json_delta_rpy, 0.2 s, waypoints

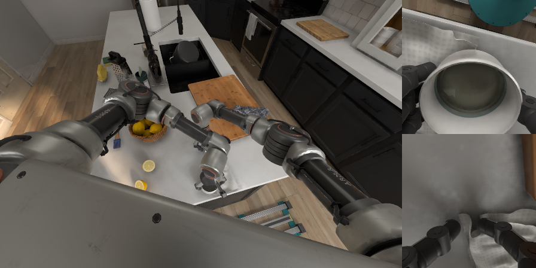R 488 95 21, -15 -13 -98, 36 -93 7, 16, tips 0 -18 145, 23 103 129, 0 16 147, -23 101 131. L 313 29 36, 0 0 -100, -65 76 0, 81, tips 0 52 145, 23 -41 147, 0 -47 147, -23 -42 147. Base. Head 15 56. Camera 118 18 723, 54 14 -83, 26 -97 0

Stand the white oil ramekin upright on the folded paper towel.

{"right": {"position": {"x": -0.2, "y": -0.1, "z": 0.7}, "rotation": {"roll": 0.1, "pitch": 0.3, "yaw": -0.1}, "grip": 0.10, "thumb": {"thumb_x": 0.0, "thumb_y": 3.0, "thumb_z": 0.0}, "index": {"index_x": 0.0, "index_y": 0.0, "index_z": 0.2}, "middle": {"middle_x": 0.0, "middle_y": -3.0, "middle_z": 0.0}, "ring": {"ring_x": 0.0, "ring_y": 1.9, "ring_z": -1.8}}, "left": {"position": {"x": 0.1, "y": 0.5, "z": -0.5}, "rotation": {"roll": 0.4, "pitch": -0.2, "yaw": -0.1}, "grip": 0.52, "thumb": {"thumb_x": 0.0, "thumb_y": -17.8, "thumb_z": -0.5}, "index": {"index_x": 0.0, "index_y": 10.6, "index_z": -1.0}, "middle": {"middle_x": 0.0, "middle_y": 15.9, "middle_z": -1.0}, "ring": {"ring_x": 0.0, "ring_y": 10.6, "ring_z": -1.0}}, "base": {"forward": 0.1, "left": -0.1, "turn_left": 0.0}}
